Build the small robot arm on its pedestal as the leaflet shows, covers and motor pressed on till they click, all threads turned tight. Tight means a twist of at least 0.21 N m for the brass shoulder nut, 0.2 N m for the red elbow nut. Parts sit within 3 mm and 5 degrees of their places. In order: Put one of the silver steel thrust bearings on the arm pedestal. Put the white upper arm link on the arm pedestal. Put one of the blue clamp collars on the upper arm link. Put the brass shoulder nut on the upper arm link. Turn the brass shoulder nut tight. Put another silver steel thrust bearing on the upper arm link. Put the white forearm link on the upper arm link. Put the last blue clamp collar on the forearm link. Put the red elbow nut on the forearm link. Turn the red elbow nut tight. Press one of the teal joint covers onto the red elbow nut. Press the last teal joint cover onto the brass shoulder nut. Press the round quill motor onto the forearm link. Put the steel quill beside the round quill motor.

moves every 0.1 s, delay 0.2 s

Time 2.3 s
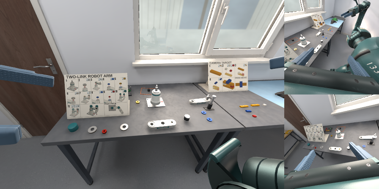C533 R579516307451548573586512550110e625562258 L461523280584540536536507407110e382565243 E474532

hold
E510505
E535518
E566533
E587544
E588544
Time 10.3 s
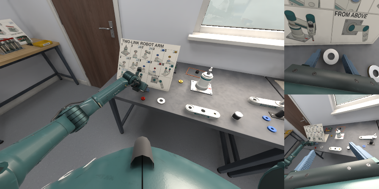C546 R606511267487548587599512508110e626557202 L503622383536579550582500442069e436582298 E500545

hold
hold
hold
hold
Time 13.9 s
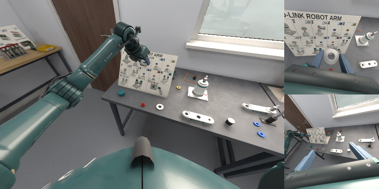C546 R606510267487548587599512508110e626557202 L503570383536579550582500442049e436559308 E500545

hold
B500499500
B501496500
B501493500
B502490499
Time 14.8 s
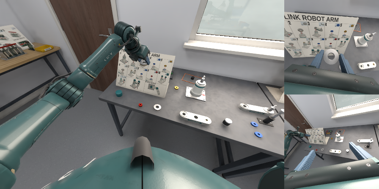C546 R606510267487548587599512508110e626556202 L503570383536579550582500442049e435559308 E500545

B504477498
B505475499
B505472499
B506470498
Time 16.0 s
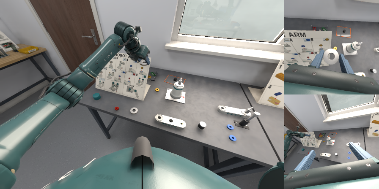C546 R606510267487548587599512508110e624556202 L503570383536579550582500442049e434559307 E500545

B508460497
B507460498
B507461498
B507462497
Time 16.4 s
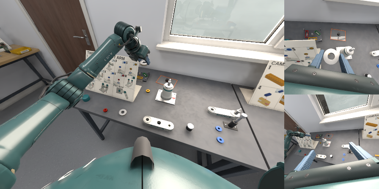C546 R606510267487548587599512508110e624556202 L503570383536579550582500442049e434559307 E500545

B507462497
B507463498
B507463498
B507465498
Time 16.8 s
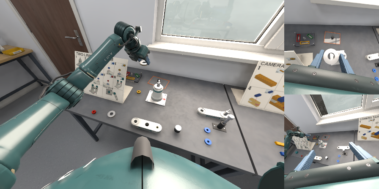C546 R606510267487548587599512508110e626556202 L503570383536579550582500442049e436559308 E500545

B506466498
B506468498
B506470498
B505472498
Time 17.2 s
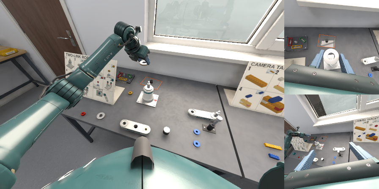C546 R606510267487548587599512508110e625556202 L503570383536579550582500442049e434559307 E500545

B505474498
B504476498
B504479499
B504482499
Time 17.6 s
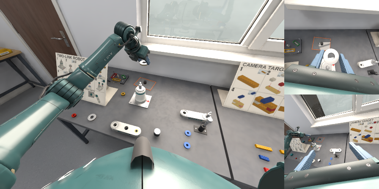C546 R606510267487548587599512508110e625556202 L503570383536579550582500442049e435559308 E500545

B503484499
B502487499
B502490499
B502493500
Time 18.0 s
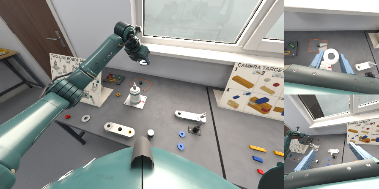C546 R606510267487548587599512508110e626556202 L503570383536579550582500442049e435559308 E500545

B501495500
hold
hold
hold
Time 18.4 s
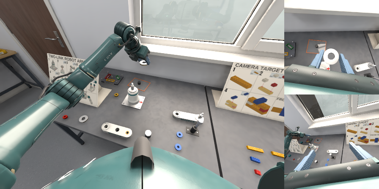C546 R606510267487548587599512508110e626556202 L503570383536579550582500442049e436559308 E500545

hold
hold
R500501501500500500460 L499500499
R497507504497499500460 L495504496
R494516509493498500460 L490510491500499500500
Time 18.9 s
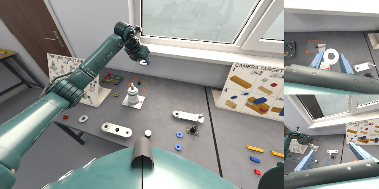C546 R606510267487548587599512508110e626556202 L503570383536579550582500442049e436559308 E500545

R490526517489496500467 L484516485
R487534522486494499500 L479521480500499500500
R485540525484492498500 L474525477500498500500
R484543526483491497500e505491506 L472528474
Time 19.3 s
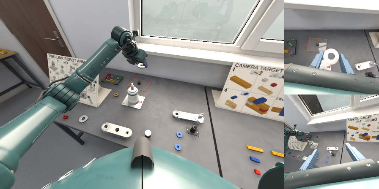C546 R604517271485556582599513510083e626556202 L499574379535579551582500443049e431564306 E500545

R484543527484490497500e507489511 L474526475500499500500
R484542527485490496500 L477522479500499500500
R485543527485489495500 L483517485499499500500
R485543527486488494500 L489511490499499500500
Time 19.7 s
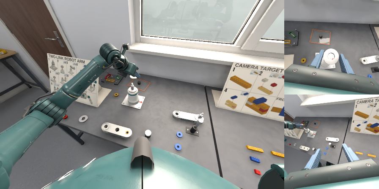C546 R597535283478574563597513519068e628552204 L488585368534578552583500445049e417574297 E500545

R485542527487488493500 L495505495
R485542528488487493500
R486541528490486493500 L500500500
R486542529491485493500
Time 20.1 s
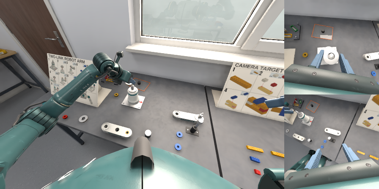C546 R591554295476588541594510533068e632544214 L482590363534579552584500446049e411578292 E500545

R486541529492485492500
R487540529493484492500
R487540529493484492500
R487540530494484492500e491500551
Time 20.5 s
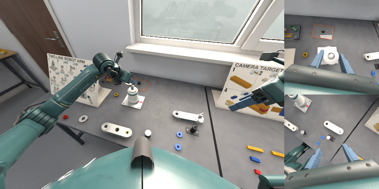C546 R584572307479595522585507552068e635538233 L482590363533579552584500446049e411578292 E500545

R488539530496483493500e488501549
R488538530497482493500e487504546
R488538530498482493500e484505544
R488539530498482493500 L500500500
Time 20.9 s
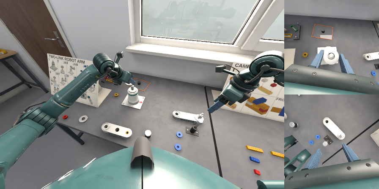C546 R578590320486599508570505571068e632539255 L482590363533579552584500446049e411578292 E500545

R490538526499482494500
R492539521500481495500
R495539515500482496500
R497537510500484497500
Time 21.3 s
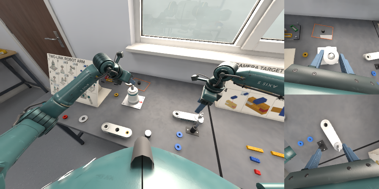C546 R573607332494600501549502587068e624542273 L482590363533579552584500446049e411578292 E500545

R499528505500488498500
R500518502501492498500
R500509501501496499500
R500503500
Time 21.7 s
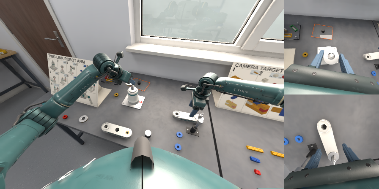C546 R571623336499600499527501596068e619547280 L482590363533579552584500446049e411578292 E500545

hold
hold
L503502507
L506504514
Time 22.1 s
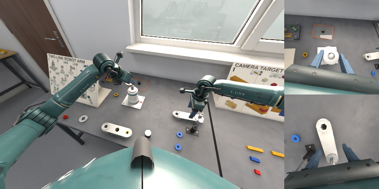C546 R571625336500600500524500597068e618548281 L482590363533579552584500446049e411578292 E500545

L506506515
L504507511
L502509506
L501511503
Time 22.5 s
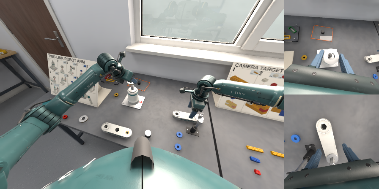C546 R571625336500600500524500597068e618548281 L484592368533579551584500446049e414577294 E500545

L500510501
L500506500
L500502499
hold
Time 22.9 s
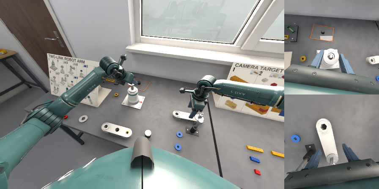C546 R571625336500600500524500597068e618548281 L485597369533579552584500446049e415579294 E500545

L500500500
hold
hold
L500502500
L500506500
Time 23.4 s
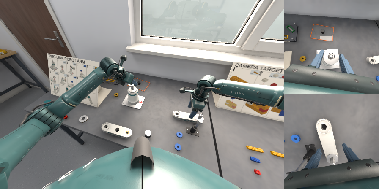C546 R571625336500600500524500597068e618548281 L485597369533579552584500446049e415579293 E500545

L500511500
L500514500
L500516500
L500516500
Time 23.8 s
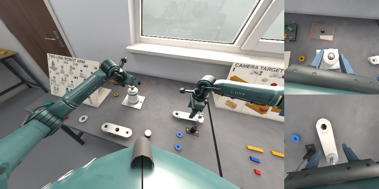C546 R571625336500600500524500597068e618548281 L485600369533579552584500446049e415580293 E500545

L500513500
L500508500
L500504500
hold
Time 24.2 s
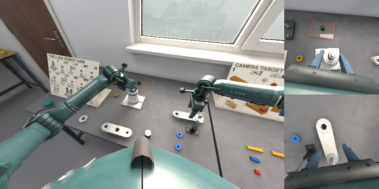C546 R571625336500600500524500597068e618548281 L485607369533579552584500446049e415583291 E500545

hold
hold
R498505497 L500499500501500500517
R496510494
R496512494
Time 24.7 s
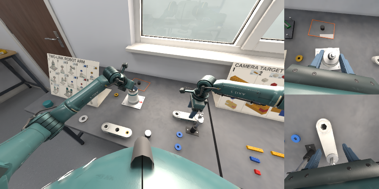C546 R571625336500600500524500597068e618548281 L485607369533579552584500446049e415583291 E500545

R497512496
R499515498 L500497500
R500517500 L500492499
R500514500 L500488500
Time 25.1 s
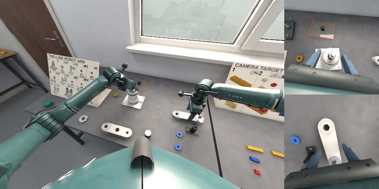C546 R570630334500600500524500597068e618550281 L485607369533578552584500446066e415583291 E500545

R500509500500500500471 L500487500
R500505500 L500490500
L500492500
hold
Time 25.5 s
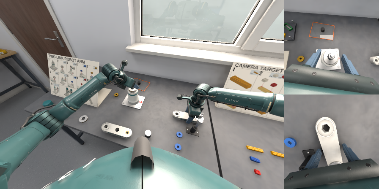C546 R570636334500600500524500597068e617553281 L485603369533578552584500446066e414581292 E500545

hold
hold
L500492499499501500484
L501482498499504500500
